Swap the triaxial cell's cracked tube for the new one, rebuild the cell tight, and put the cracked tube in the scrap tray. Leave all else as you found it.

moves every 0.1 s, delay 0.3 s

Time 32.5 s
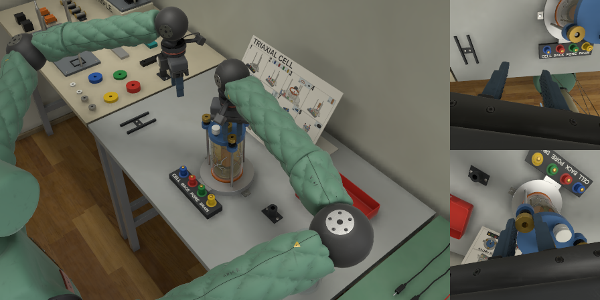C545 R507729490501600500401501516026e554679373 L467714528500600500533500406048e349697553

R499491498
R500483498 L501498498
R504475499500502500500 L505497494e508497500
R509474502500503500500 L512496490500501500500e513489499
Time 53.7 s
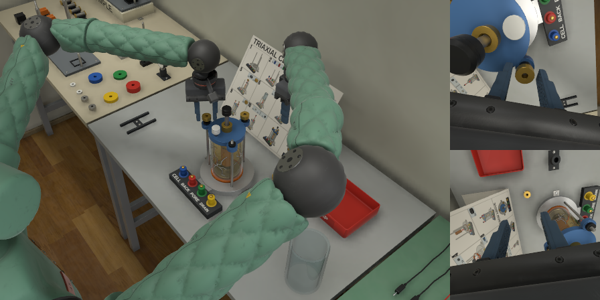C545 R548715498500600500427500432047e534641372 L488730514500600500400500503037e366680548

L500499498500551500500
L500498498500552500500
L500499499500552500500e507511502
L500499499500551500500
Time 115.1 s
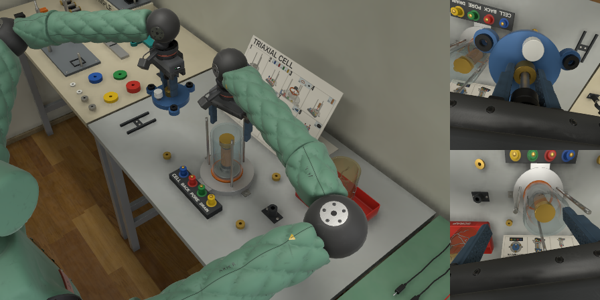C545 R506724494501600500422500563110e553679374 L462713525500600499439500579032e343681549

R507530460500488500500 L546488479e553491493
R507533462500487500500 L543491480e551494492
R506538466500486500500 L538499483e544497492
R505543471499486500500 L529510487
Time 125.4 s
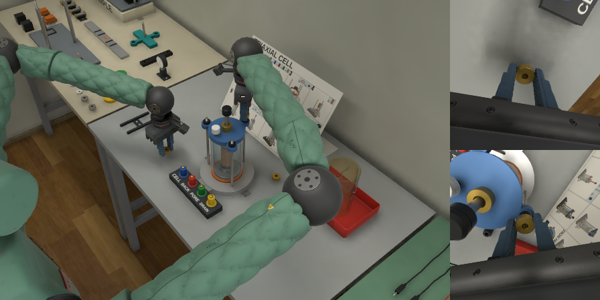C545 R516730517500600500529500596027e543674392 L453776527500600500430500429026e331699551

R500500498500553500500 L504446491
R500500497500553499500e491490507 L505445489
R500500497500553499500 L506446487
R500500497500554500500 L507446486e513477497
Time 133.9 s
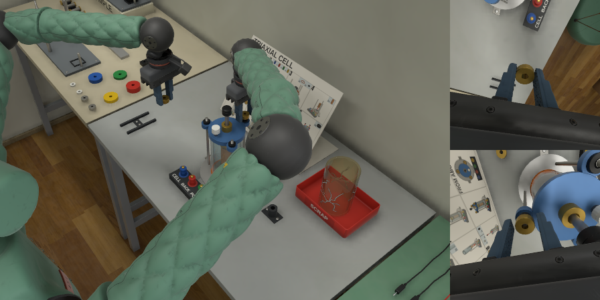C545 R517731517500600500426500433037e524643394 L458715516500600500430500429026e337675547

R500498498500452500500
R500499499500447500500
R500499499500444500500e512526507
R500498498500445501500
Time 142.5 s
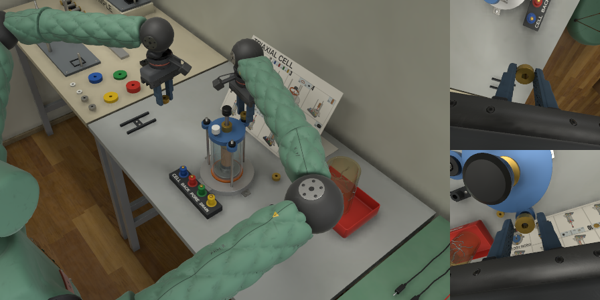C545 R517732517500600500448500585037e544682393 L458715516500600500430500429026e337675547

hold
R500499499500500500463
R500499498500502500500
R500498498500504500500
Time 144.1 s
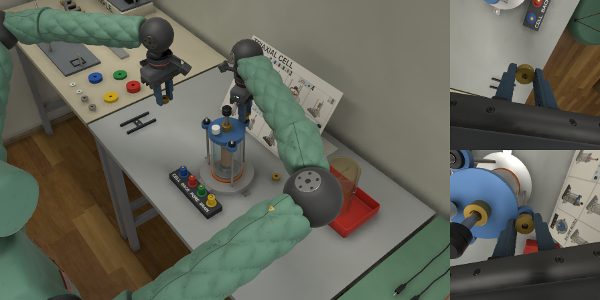C545 R517732517500600500556500583027e543675392 L458715516500600500430500429026e337675547

R500499499500556500500
R500499499500555499500
R500499499500555499500e490489507
R500499499500554500500
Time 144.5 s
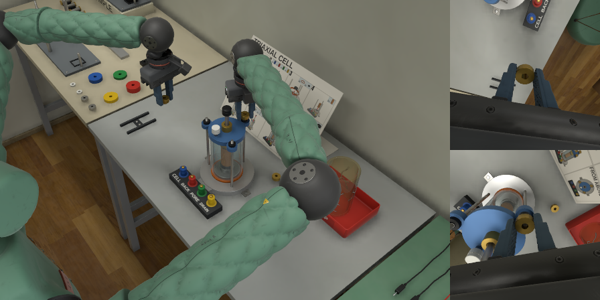C545 R517732517500600500599500514027e540669392 L458715516500600500430500429026e337675547

R500499499500555500500
R501499499500555499500
R501499498500556499500e487486508
R501499498500556499500
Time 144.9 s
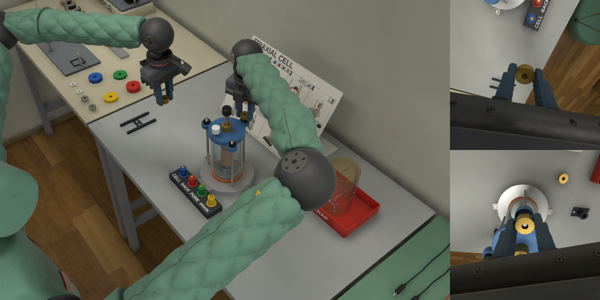C545 R517732517500600500578500437027e537662392 L458715516500600500430500429026e337675547

R500499499500556499500
R500499498500556500500
R500499498500556500500e483486511
R501499498500552500500
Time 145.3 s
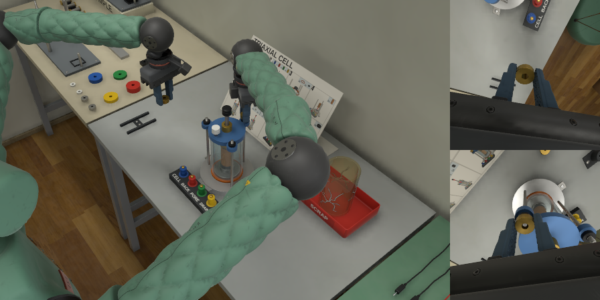C545 R517732517500600500507500400027e533654392 L458715516500600500430500429026e337675547

R500499498499532499500
hold
R500499498500502500500
hold
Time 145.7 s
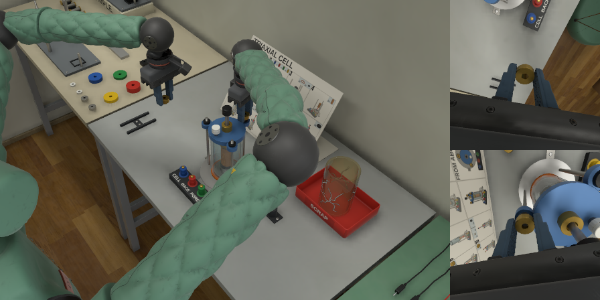C545 R517732517500600500439500421027e527646393 L458715516500600500430500429026e337675547

R501499498500500500521
hold
hold
hold
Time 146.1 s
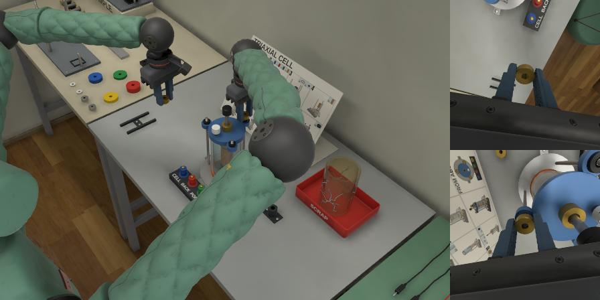C545 R517732517500600500425500433027e526645394 L458715516500600500430500429026e337675547

R499496499
R499489499
R499480498500499500500 L501498498
R501471497500495500500 L508497498
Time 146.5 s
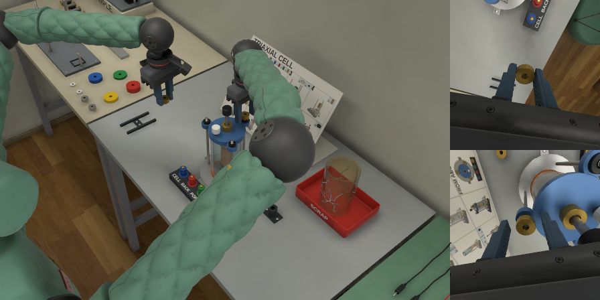C545 R517732517500600500425500434048e526645394 L458715516500600500430500429026e337675547

R503469496500491500500 L518496497
R508480494500488500500 L533494497
R513496492500486500500 L545494496e546489499
R518517489500486500500 L549497496
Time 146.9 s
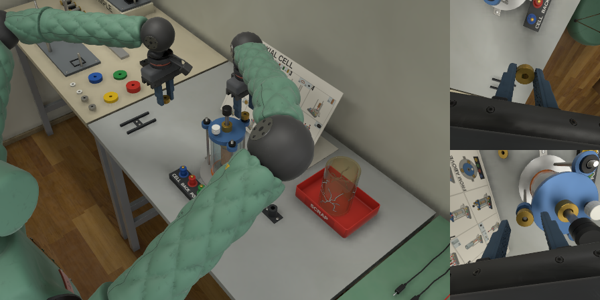C545 R517725517500600500428500431048e525642392 L460715516500600500430500429026e338674547

R521532487500485500500 L547503496
R523540486500485500500 L534516497
R523543485500485500500 L522526498
R523544485500485500500 L510525499
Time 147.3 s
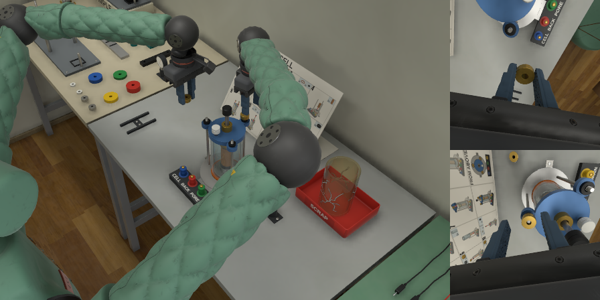C545 R521721515501600499440500420048e529644389 L474713515499600499430499429026e356669546

R523544485500485500500e519532499 L502519498e508509502
R523545485501485500500e518533499 L499509498
R521546486501485500500e517535501 L499501498
R518548488500485500500e514537506
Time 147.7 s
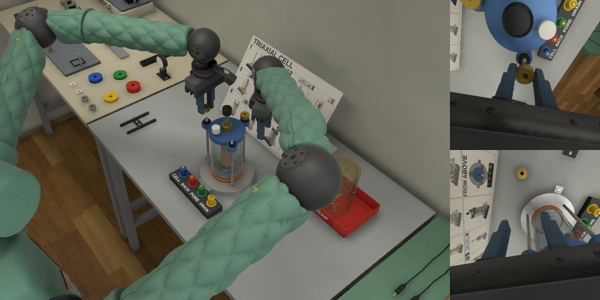C545 R531740509500600499460499408048e538655385 L488722515499600500430499429026e366672546

R511544493500486500500
R505534496500490500500
R502522498500493500500
R500509498
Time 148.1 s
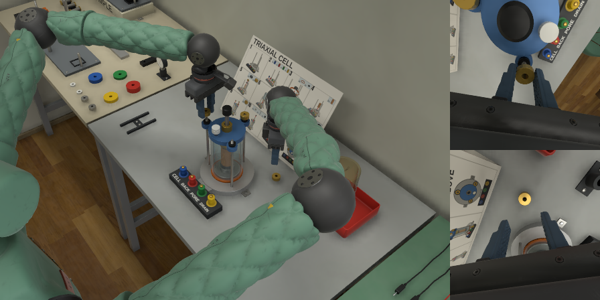C545 R541763503500600500485500401048e545666382 L488726514500600500430500429026e365673546

hold
hold
hold
R500504500 L501503499500499500500
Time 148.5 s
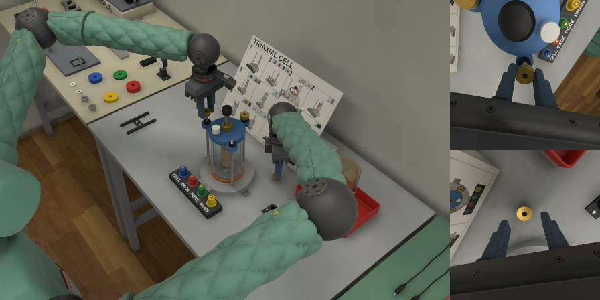C545 R543774502500600499496499400048e547673383 L488726515500600500430500429026e365673546

R500510500 L502506498
R500516499 L501507498
R500518499 L500506498
R499516499 L499505499
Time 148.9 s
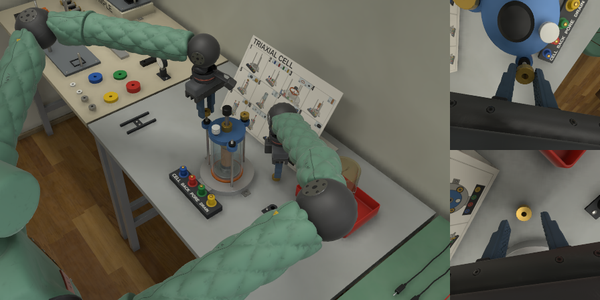C545 R543775502500600499496499400048e547674383 L488726515500600500430500428026e366673546

R499511499 L500503499
R499505499 L500501498
R500501499
hold
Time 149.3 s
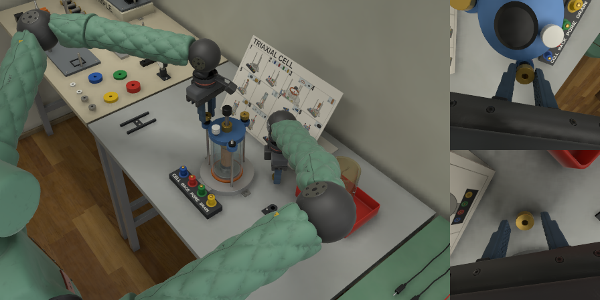C545 R543783502500600499496499400048e548678385 L488730514500600500430500428026e366675547

hold
R500498498501500500460 L500499499500514500500
R500498498501500500460 L500499499500529500500e506509502
R500498499500500500460 L500499499500541499500
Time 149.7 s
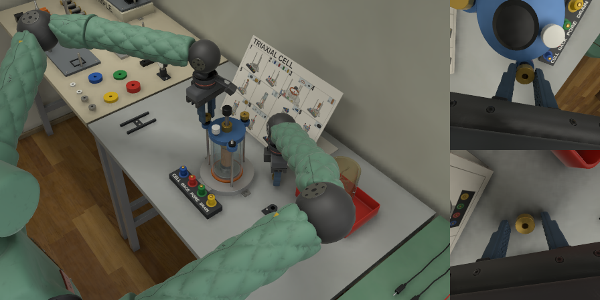C545 R543784502500600499496499400048e548679385 L488731514500600500430500428026e366675547

R500498499500500500469 L500499499500549499500e506512503
L500499499500553500500
L500499499500554499500
R500495499 L501499499500554499500e507513503
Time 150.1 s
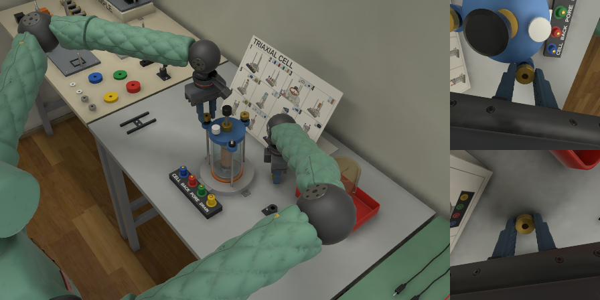C545 R543784502500600500496500400027e548679385 L488731514500600500409500458026e366677548

R500489499 L501499499500555499500
R500479499500498500500 L501499499500554499500e507512502
R500470498500495500500 L501499499500554499500
R500462497500489500500 L501499499500554499500e507512502
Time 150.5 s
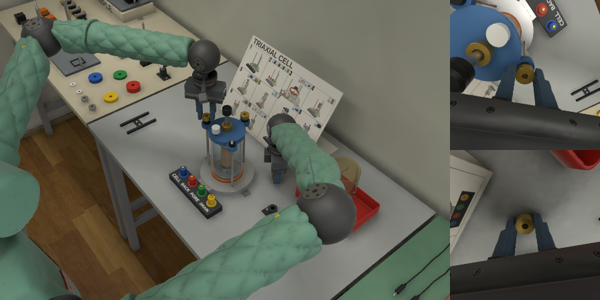C545 R543784502500600500496500400027e548678385 L488731514500600499407500536026e367681549

R499459495500484500500 L501499499500554499500
R498459493500481500500 L501499498500554499500
R498459491500481500500e499490493 L501499498500555499500e506512502
R498460489500481500500 L501499498500554499500
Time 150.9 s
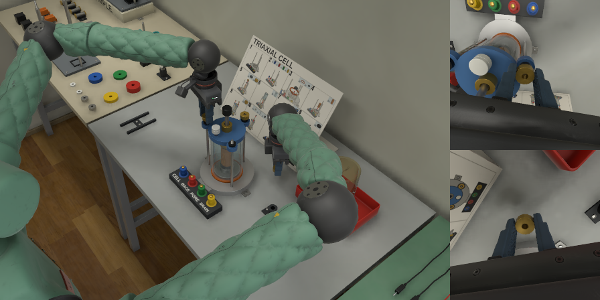C545 R543772502500600500505500400027e548673382 L488731515499600500460500592026e367685549

R498459486500481500500 L501499498500554499500e505512502
R498461484500481500500 L501499498500554499500
R498462482500481500500 L500499498500553500500e507510501
R497463480499482500500 L500499498499553500500
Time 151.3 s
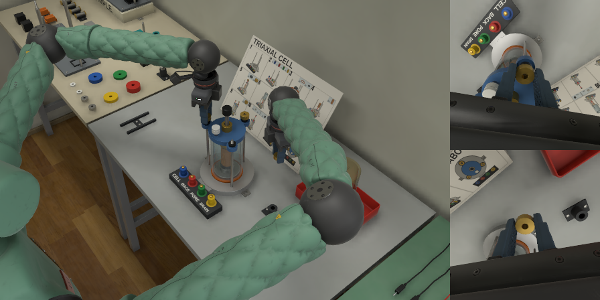C545 R542755499500600500532500405027e548666376 L488731515500600500538500592026e368689550

R496463478499482500500 L500499498499554500500e507511501
R496463478500481501500 L500499498500554500500
R496462477500481501500 L500500497500554500500e506509501
R497464477500482500500 L500500497500553500500
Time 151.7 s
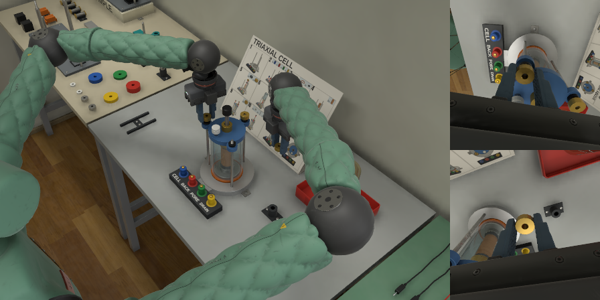C545 R541739492501600500558499418027e549661367 L488731515500600500593500537026e368692551

R497464478500482500500 L499500498500555500500
R497471482500485500500e500496491 L499500498500554500500e506511501
R498480487500490500500 L499500498500553500500
R498489493499495500500 L499500498500553500500e507508500
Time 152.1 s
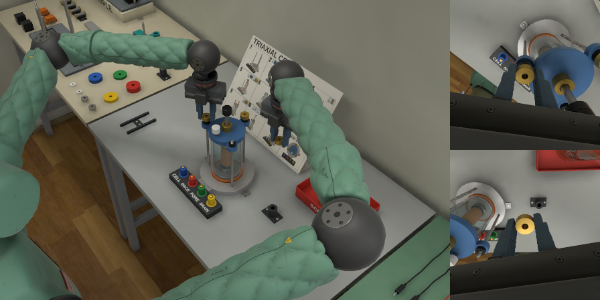C545 R539724483500600500578500437027e550656356 L488731515500600500591500460026e369695551

L499500498500550500500
L499500498500531500500
L499500498500512500500
hold
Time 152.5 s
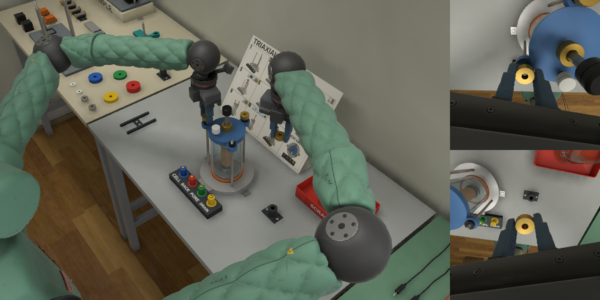C545 R539715477500600500587500451027e549653351 L488731515500600500535500406026e369698552

hold
R500498498501489500500 L499500498500499500511
R500498499501476500500 L499500498500496500500
R500499499500463500500 L499500498500489500500
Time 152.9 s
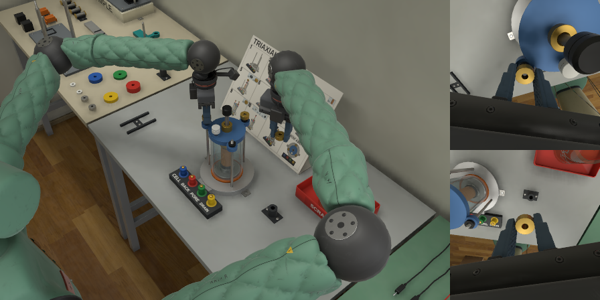C545 R539715477500600499587499451027e549653351 L488731515500600500507500400026e370699552

R500499498500453500500e508518508 L499500498500479500500e504499499
R500499498500450501500 L499498499500465500500
R500498498500448500500 L499497498500453500500e504496499
R500500499500447500500 L500498498500446500500
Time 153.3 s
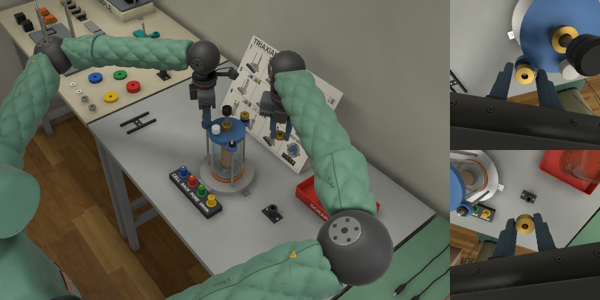C545 R539715477501600500598499482027e551657351 L488731515500600500514500401037e369699552

R499499499500448500500e505517509 L500498499500446500500e505496499
R499498499500448500500 L500499499500446500500
R499498498500448500500 L500498498500446500500e504495499
R500499498500447500500 L500498498500445500500
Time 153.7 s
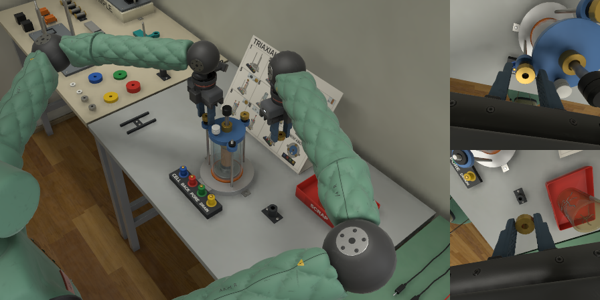C545 R539715477500600500588500547027e554664351 L488731514500600500563500422037e369696551

R500498498500448500500e504516508 L500498499500446500500e504495499
R500499498499448500500 L500498499500445500500
R500498499500447500500 L499498498500445500500e503496499
R500499499500448501500 L499499498500446500500
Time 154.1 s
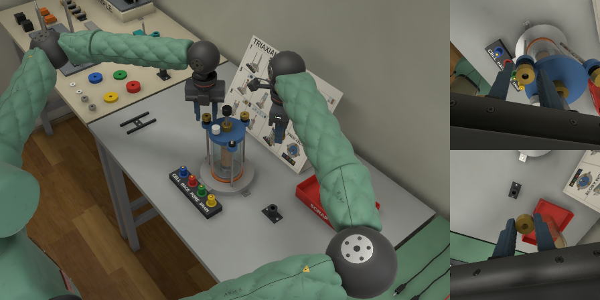C545 R538715477500600500520500598027e556669352 L488731515500600500600500502037e368693551

R500498498500448500500e503514508 L500498499500446500500e505495498
R500499498500447500500 L500498499500446500500
R499498498500452500500 L500498498500447500500e506494498
R499499499500470500500 L500499498500446500500
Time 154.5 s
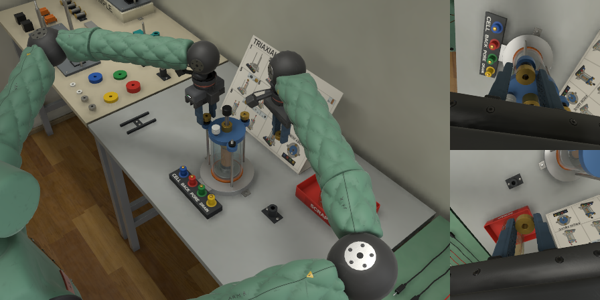C545 R539715477500600500453500588027e558675353 L488731514500600500574500567037e368691551

L500498498500445500500e505494498
R500498498 L499498499500446500500
R500498498500500500500 L500498499500446500500e505493498
L500498498500446500500
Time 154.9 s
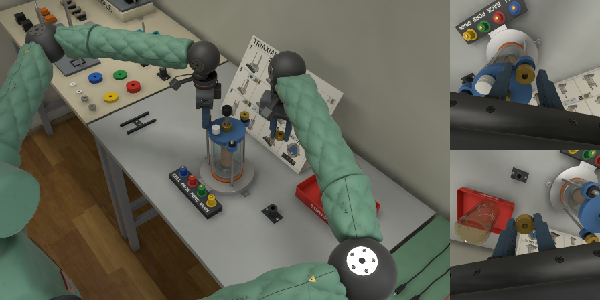C545 R538715477500600500406500533027e559679354 L488731515500600500493500600037e367687550

L500498498500446500500e505494498
L500499498500445500500
L500498499500445500500e505493498
L500499499500445500500
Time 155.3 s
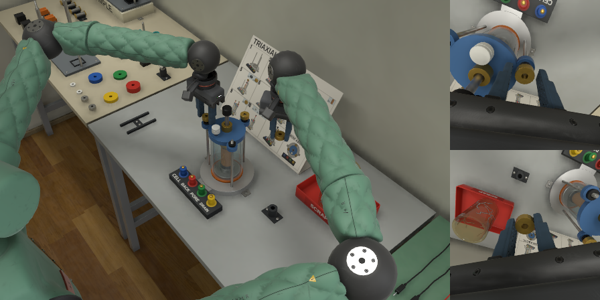C545 R538715477500600500405500531027e559679354 L488731515500600500423500564037e367683549

L500498498500449500500e505494498
L499499498500469500500
hold
L500498499500498500500
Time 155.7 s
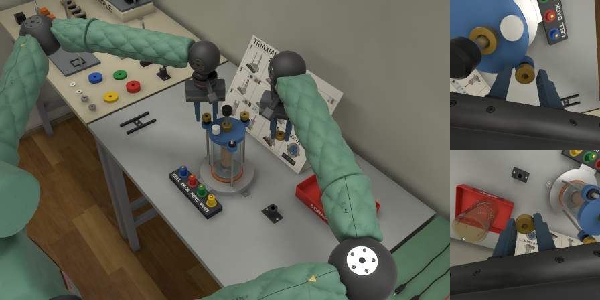C545 R539715477500600500405500531027e559679354 L488731515500600500401500487037e366679548

hold
hold
L500498498500502500462
L500498498500504500500
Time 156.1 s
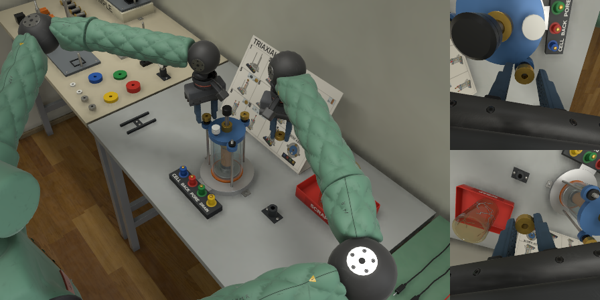C545 R539715477500600500405500531027e559679354 L488731515500600500408500460037e366678548

L500499498500511500500
L499499498500520500500
L499499498500534499500e506507501
L499499498500547499500
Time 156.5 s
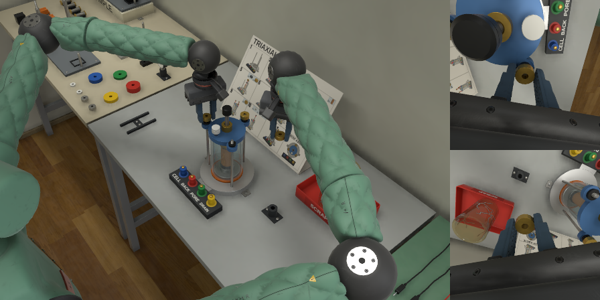C545 R539715477500600500405500531027e559679354 L488731515500600499407500462027e366678548

L499499498500553500500
L499499498500555500500e507513503
L500499498500554499500
L499499498500554499500e507511502
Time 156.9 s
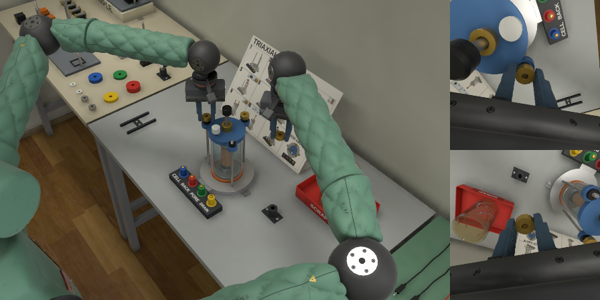C545 R539715477500600500405500531027e559679354 L488731515500600499400500500027e366680548

L499499498500555500500
L499499498500555500500
L499499498500554500500e507512502
L499499498500555500500
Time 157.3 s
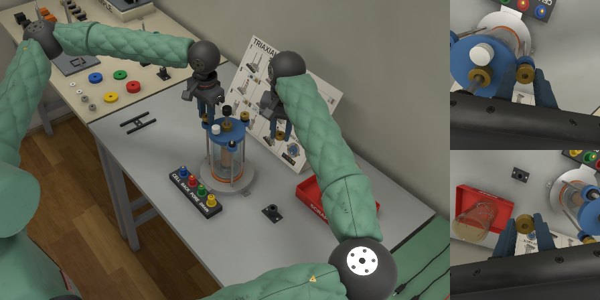C545 R539715477500600500405500531027e559679354 L488731515500600500439500579026e367684549

L499499498500556500500e508510501
L499499498500555500500
L499499498500554500500e507510501
L499499498500555500500
